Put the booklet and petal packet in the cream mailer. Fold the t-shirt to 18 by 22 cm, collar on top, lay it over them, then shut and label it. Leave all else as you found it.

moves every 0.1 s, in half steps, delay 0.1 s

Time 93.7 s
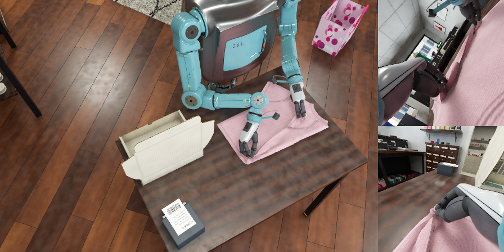C559 R559826414527582449418492443000t514545622i521555625m504555624e499805473 L616826462528581448502553585000t515457622i524448624m505447624e614807579

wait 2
R499500498 Lt504475488i495517492
R497502497t503515493i499487494m500494497 Lt503483493i496511495m500504498
R495502497t502500500i500497499m500500499 L501498502t501498499i497501499m499498500
R496502499t501491502i500503500m500503501 L499498502t500506502i497496501m499495502
R496502499t501487502i500507500m500507501 Lt501511502i498491501m500492502
R495502497t501489502i500505500m500504501 L501500502i499494501m500494501
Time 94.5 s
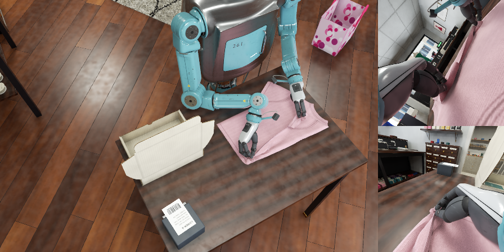C559 R558826413527582449418492443000t514543623i521555625m504556624e499805473 L616826462528581448502553585000t514459623i522445625m504445624e614806579

Rt500490501i500507500m500506500 L501498502t500509501i499492500m500494500
R497500497t500496500i500503500m500502500 L501498502t500502500i500499500m500499500
R495502497t500496500i500505500m500505500 L499500502t500504500i500495500m500496500
Rt500498500i500502500m500503500 L499500502t500501500i501499500m500498500
R496502499t500496500i500505500m500505500 Lt500505500i500495500m500494500
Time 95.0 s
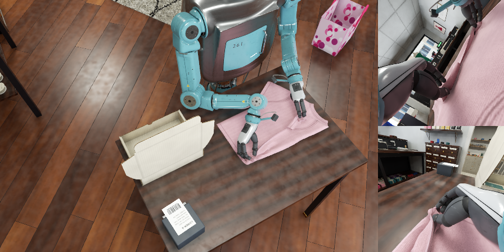C559 R557827413527582449418491443018t515530624i521563625m504563625e498805473 L616826463528581448502553585016t515469625i521438626m504438626e614806579

Rt500497500i500502500m500503500 L501498502t500502500i500499500m500499500
R495502497t500495500i500505500m500505500 Lt500506500i500494500m500495500
Rt500497500i500502500m500503500 L501498502t500502500i500499500m500499500
R495502497t500495500i500505500m500505500 Lt500506500i500494500m500494500
R496500499i500503500m500502500 L499498504t500501500i500499500m500499500
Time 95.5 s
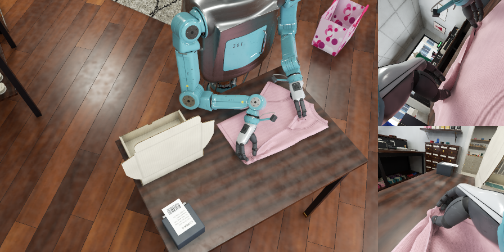C559 R556827412527582449418492443029t515525624i521569625m504569625e497805473 L616825463528581448502553585028t515475625i521432626m504432625e614806580

R495492504t500495500i500504500m500503500 L495496514t500505500i500495500m500495500
R494482510t499495500m500502500 L492492523t500501500i500499500m500499500
R492472515501498502500i500502500m500503500 L491486527504502501500t500504500i500496500m500496500
R489466520504496505500t500499500 L492478525509506504500
R491470519506492509500 L494474516514510506500
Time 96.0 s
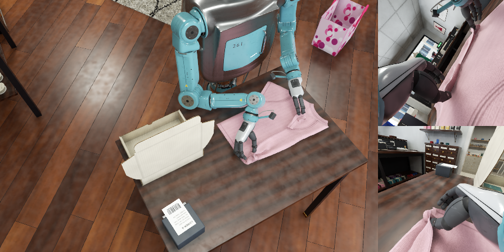C559 R555824414527582449418491443039t515519624i521573625m504573625e495805473 L614823467527582449502552585035t515478625i521428626m504428626e614805584

R494476516509488512500e501502504 L498474507521512507500
R495482512512486513500 L498476501523514508500
R497486511512484515500 L500478500523514508500
R498488509511486516500 L499478498521514509500
R500492508510486514500e507498496 L499480498521514509500
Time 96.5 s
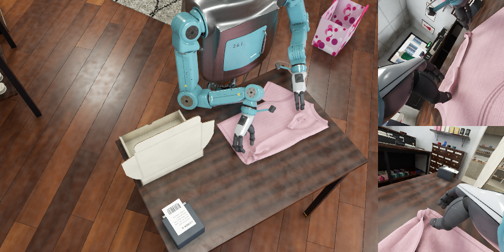C559 R553818418523589459426488433040t515519624i521574625m504575625e495805473 L613817470517591462509537592040t515480625i521426626m504426626e629802577

R501496504509490510500e507500504 L499486498516512506500
R501498502506494507500 L500490500511508503500
R500498500503496503500
R500500500
hold
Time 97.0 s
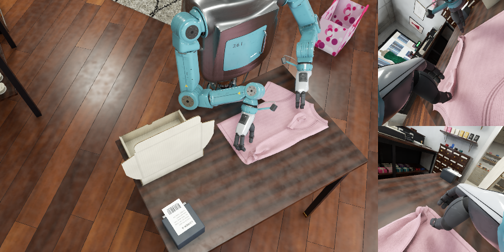C559 R552817420518593467433487427040t515519624i521574625m504575625e496804472 L613814470510596472516526595040t515480625i521426626m504426626e638799570

hold
hold
L499500498
hold
L499500498
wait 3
L500502500
R500502500e500494508 Le501490502
Re499486513 L500502500e500482506
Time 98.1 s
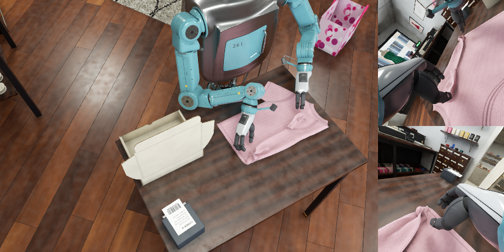C559 R552817420518593467433487427040t515519624i521574625m504575625e496804472 L613814470510596472516526595040t515480625i521426626m504426626e637799569

Re495480514 Le494476510
Re493474512 Le491474511
Re493468512 L500502500e489470513
R500502500e492464515 Le489466513
Re492462517 Le489462511
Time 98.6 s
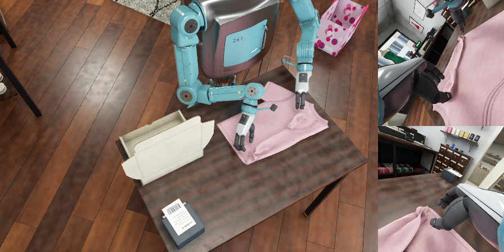C559 R552817420518593467433487427040t515519624i521574625m504575625e495799475 L613814470510596472516526595040t515480625i521426626m504426626e636793572

Re494460516 Le487462512
Re495460514 Le486462510
Re495460514 Le488462509
Re497460511 Le488462508
Re499458511 Le487462506
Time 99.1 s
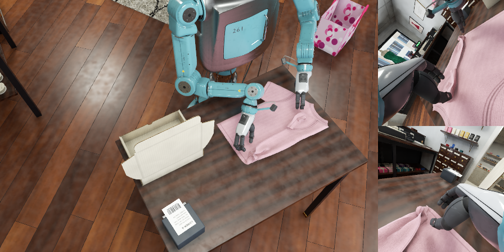C559 R553817420518593467433487427040t515519624i521574625m504575625e493788479 L613814470510596472516526595040t515480625i521426626m504426626e633783575

Re499458511 L500500500e489462505
Re501464510 L500498500e490466503
R500498500e502470508 Le490474503
Re501476504 Le492480500
Re501482502 Le496484499
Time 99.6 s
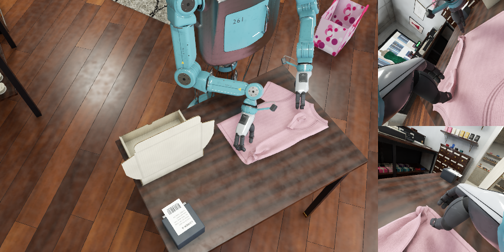C559 R552817420518593467433487427040t515519624i521574625m504575625e493778482 L613814470510596472516526595040t515480625i521426626m504426626e630774576

R500498500 L500498500
hold
hold
R505498496501500502500t500502500m500499500 L502498493502502499500i500501500
R515498494503498503500t501508499i500496500m500497499 L503500487504508499500t500499500i500502500m500502500
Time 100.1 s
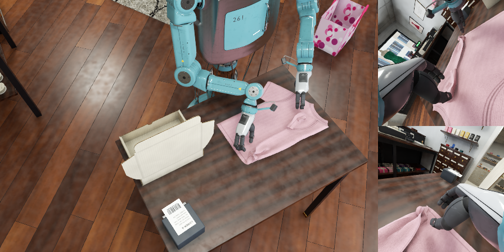C559 R553817420518593467433487427040t515519624i521574625m504575625e493776482 L613814470510596472516526595040t515480625i521426626m504426626e629772576

R530496488505492505500t500505500m500495500 L503502472508514500500
R541496483508490508500t500504500i500494500m500495500 L506502461512520499500t500497500i500502500m500503500
R548496479509488510500t499502501m500496501 L506506453514524496500t501494499i500503499m500502499
R548498477511488509500t500505500i500494500m500495500 L507508450514526496500t500498500i500502500m500502500
R546500477508490508500t500503500i500497500m500495500 L506510447514526498500t500496499i500503499m500502499
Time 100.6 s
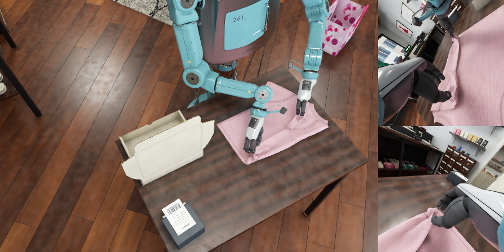C559 R562816416514596474440487421028t515525624i521568625m504569625e502773478 L614816461508598480532516593033t515477624i521429625m504429625e637768564

R543504476505492505500t500504500i500496501m500495500 L508512444512526499500t500492498i500506499m500503499
R543514476t500504500i500496500m500495500e549470481 L509516442510520497500t500498500i500501500m500501500
R539526477502498501500i500496500e546466479 L509522442508514498500t501493499i500504500m500502500
R523532485t500503499i500497499m500498499e531476483 L504532453504508499500t500502501i500499501m500499501
R505536495t501511497i499492498m500496499e511492493 L502540470t500504501i500498501m500500501
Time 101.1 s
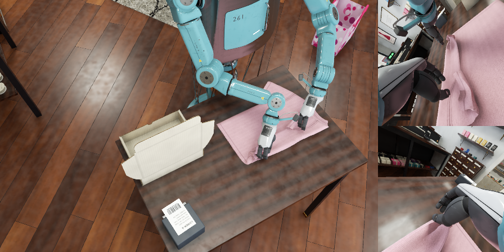C559 R573820410511597479444489418015t515531624i521562625m504562625e515766473 L616820446507599488549507587023t515471623i521433625m504431625e639762543

R492528500t500501500i500499500m500499500e498502501 L496534493
R489518505499500498500t500508498i500495499m500497499e493504504 L493524506i500498500
R489510505t499496502i501504502m500502501e488506503 L495514512500500500500
R490504503i500503501 L497506511
R486502504m500502501 L495502514
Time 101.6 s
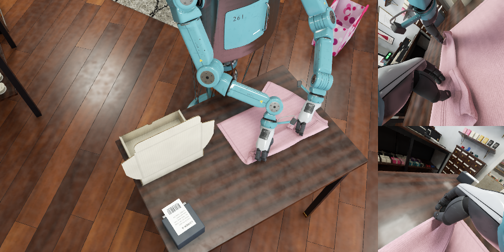C559 R571826410512597479444489418007t515536623i521559625m504560625e515766472 L615827446507599488549507587030t515476624i521431625m504431626e636762539

R481500507 L492500517
R474502509 L488500524
R468504511 L486500531
R464504512 L487500535
R462502512 L487502535
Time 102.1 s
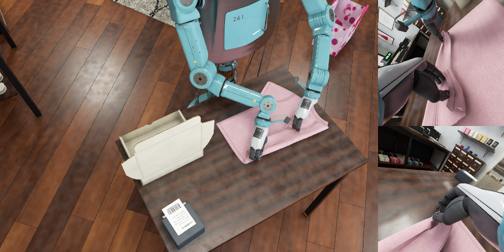C559 R565827413512597479444489418013t515533625i521561626m504561625e508769473 L612827452507599488549507587030t515476624i521431625m504431626e637764544

R462502512 L487502535
R462502512 L485502535
R460502513 L485500537
R456502512 L486500539
R453502511 L484502540
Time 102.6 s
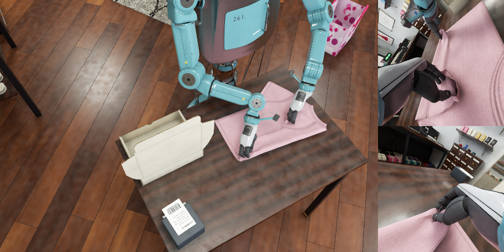C559 R554827416512597479444489418013t515533625i521561626m504561625e497772476 L609828461507599488549507587030t515476624i521431625m504431626e638766553

R455502510 L484502540
R461502511 L485500537
R466502513 L489500534
R475498515 L489498528
R484492517 L490494524
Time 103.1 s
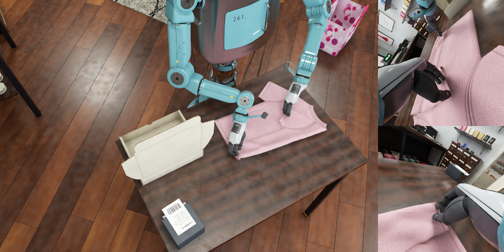C559 R544827419512597479444489418013t515533625i521561626m504561625e486774478 L605828471507599488549507587030t515476624i521431625m504431626e638767562

R493482519 L493484521
R496472518 L494476516
R500468515 L495472512
R499472513 L498474509
R500480508 L499480504
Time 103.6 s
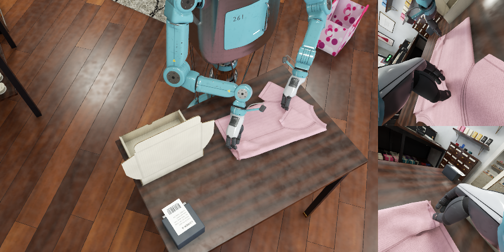C559 R542821423512597479444489418013t515533625i521561626m504561625e482774480 L603822475507599488549507587030t515476624i521431625m504431626e639766567

R501488504 L499488502
R502494501
L500498500
hold
hold
R498500507501502502500t500499500 L497500505
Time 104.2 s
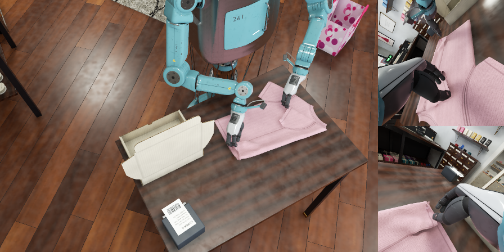C559 R542819424512597479444489418013t515533625i521561626m504561625e482775480 L603820476507599488549507587030t515476624i521431625m504431626e640766568

R496500516502506501500t500498500i500502500m500502500 L493500512502502501500m500499500
R491500529507510502500t500497500 L488500526505504503500
R488500541511512503500t500498500 L485500535505506503500t500501500i500499500
R486502549514514505500t500496500i500503500m500503500 L481502543507506502500
R484502554514518506500t500498500i500502500m500502500 L477502546507506504500t500501500
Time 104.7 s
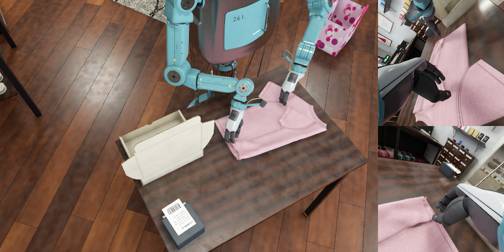C559 R540819430509598483439492421017t515531625i521563626m504563625e482776483 L601820481505599491551506586031t515476624i521430625m504430626e641765570

R481502553514518506500t500496500i500505500m500505500 L478502548507506504500t500501500
R483504552514518506500t500499500i500502500m500502500 L477502546507508504500t500501500i500499500m500499500
R483504550514518506500t500495500i500505500m500505500 L475502546509508504500
R483504550514518505500t500498500i500501500m500501500e523514562 L475504544509508504500
R478508549509516504500t500496500i500503500m500503500e522516579 L477508546505506503500
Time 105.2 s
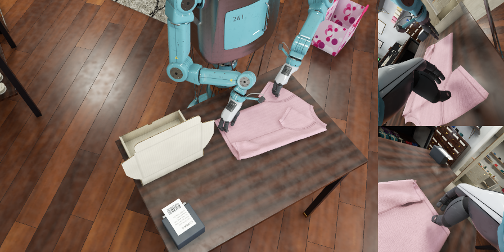C559 R536820445502600495428498431025t515527625i521567625m504567625e485778490 L594820493501600497556502583033t515477624i521429625m504429626e642763576

R477514552505516505500e512510574 L477510546501504504500
R478518548501514504500e500504552 L476514542501504502500
R482520540501512502500 L478514535500504500500
R487518528500508500500 L484514525
R492512517498506501500 L490508517500502500500
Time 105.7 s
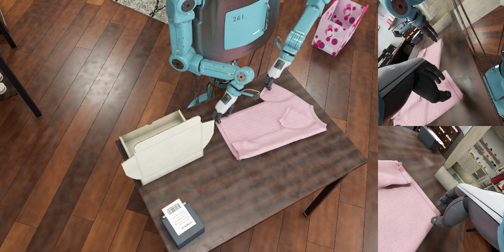C559 R530823457499600500419499441031t515523625i521570626m504570625e487780507 L588823504499600499560501580033t515477624i521429625m504429626e641762583

R496506507 L496504507
hold
R500500500
hold
hold
R500502500 L500504500
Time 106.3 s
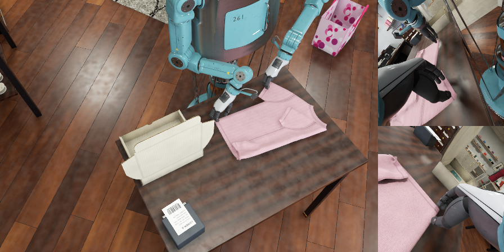C559 R529825460499600499418498443032t515523625i521570626m504570625e486780509 L587825507499600499561501579033t515477624i521429625m504429626e641762584

R501506498 L501506498
R501510498502500499500 L501510498
R501512498 L503512497
R501512498 L504514499
R501512498 L501512498
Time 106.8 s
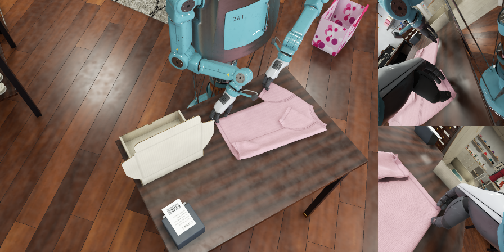C559 R529827459499600500418499443032t515523625i521570626m504570625e486780509 L587827506500600499561501579033t515477624i521429625m504429626e640762584

R499510498 L501510498
R499508498 L502508499
hold
L500502500
hold
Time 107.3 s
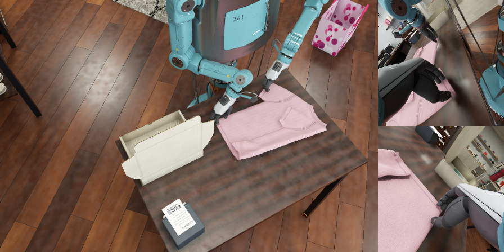C559 R529829459499600500418499443032t515523625i521570626m504570625e487780509 L588829506499600499561501579033t515477624i521429625m504429626e640763584

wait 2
R500502500 L500504500
R500506500 L500506500
R500506500 L500506500
R500506500 L500508500m500499500
L500506500500500500500
